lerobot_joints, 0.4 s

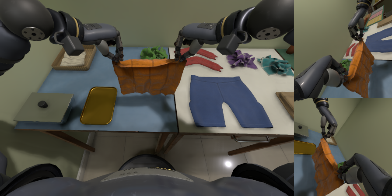R joints 121 62 -105 131 84 -44 33, 456 -111 250, 18 19 -97, 69 68 26, 0, tips 15 39 125, 25 49 125, 7 51 127, -10 43 56, -22 42 51. L joints 74 53 -51 131 74 -70 29, 455 97 249, 18 -19 -97, -68 69 -26, 0, tips 15 -38 125, 24 -49 125, 3 -47 125, -10 -43 56, -22 -42 51. Torso joints 617. Base. Head 0 57. Camera 119 0 515, 54 0 -84, 0 -100 0
{"right_j1.pos": 120.9, "right_j2.pos": 61.8, "right_j3.pos": -104.7, "right_j4.pos": 130.6, "right_j5.pos": 83.6, "right_j6.pos": -43.5, "right_j7.pos": 33.4, "right_grip.pos": 0, "right_thumb_x.pos": 14.6, "right_thumb_y.pos": 39.2, "right_thumb_z.pos": 125.4, "right_index_x.pos": 25.0, "right_index_y.pos": 48.8, "right_index_z.pos": 125.2, "right_middle_x.pos": 6.8, "right_middle_y.pos": 50.9, "right_middle_z.pos": 126.5, "right_ring_x.pos": -10.3, "right_ring_y.pos": 42.6, "right_ring_z.pos": 56.0, "right_little_x.pos": -21.8, "right_little_y.pos": 41.5, "right_little_z.pos": 51.2, "left_j1.pos": 73.6, "left_j2.pos": 53.2, "left_j3.pos": -50.6, "left_j4.pos": 130.6, "left_j5.pos": 74.4, "left_j6.pos": -70.2, "left_j7.pos": 29.5, "left_grip.pos": 0, "left_thumb_x.pos": 14.7, "left_thumb_y.pos": -38.1, "left_thumb_z.pos": 125.0, "left_index_x.pos": 23.6, "left_index_y.pos": -49.4, "left_index_z.pos": 125.2, "left_middle_x.pos": 3.3, "left_middle_y.pos": -46.7, "left_middle_z.pos": 125.2, "left_ring_x.pos": -10.0, "left_ring_y.pos": -43.2, "left_ring_z.pos": 55.7, "left_little_x.pos": -21.7, "left_little_y.pos": -41.5, "left_little_z.pos": 51.1, "t1.pos": 617.5, "forward.pos": 0.0, "left.pos": 0.0, "turn_left.pos": 0.0, "pan.pos": -0.1, "tilt.pos": 57.3}

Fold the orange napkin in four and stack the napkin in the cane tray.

{"right_j1.pos": 115.0, "right_j2.pos": 59.9, "right_j3.pos": -108.7, "right_j4.pos": 125.8, "right_j5.pos": 77.7, "right_j6.pos": -37.5, "right_j7.pos": 31.5, "right_grip.pos": 0, "right_thumb_x.pos": 16.9, "right_thumb_y.pos": 58.9, "right_thumb_z.pos": 118.0, "right_index_x.pos": 21.3, "right_index_y.pos": 39.4, "right_index_z.pos": 121.1, "right_middle_x.pos": 5.5, "right_middle_y.pos": 40.6, "right_middle_z.pos": 120.9, "right_ring_x.pos": -10.5, "right_ring_y.pos": 42.9, "right_ring_z.pos": 55.7, "right_little_x.pos": -21.1, "right_little_y.pos": 40.8, "right_little_z.pos": 51.4, "left_j1.pos": 68.1, "left_j2.pos": 51.6, "left_j3.pos": -53.9, "left_j4.pos": 125.6, "left_j5.pos": 68.6, "left_j6.pos": -64.8, "left_j7.pos": 24.8, "left_grip.pos": 0, "left_thumb_x.pos": 17.8, "left_thumb_y.pos": -61.9, "left_thumb_z.pos": 115.5, "left_index_x.pos": 20.3, "left_index_y.pos": -38.0, "left_index_z.pos": 120.5, "left_middle_x.pos": 4.8, "left_middle_y.pos": -37.3, "left_middle_z.pos": 120.1, "left_ring_x.pos": -9.7, "left_ring_y.pos": -42.8, "left_ring_z.pos": 55.9, "left_little_x.pos": -21.2, "left_little_y.pos": -40.7, "left_little_z.pos": 51.4, "t1.pos": 618.1, "forward.pos": -0.2, "left.pos": 0.0, "turn_left.pos": 0.0, "pan.pos": -0.1, "tilt.pos": 57.2}
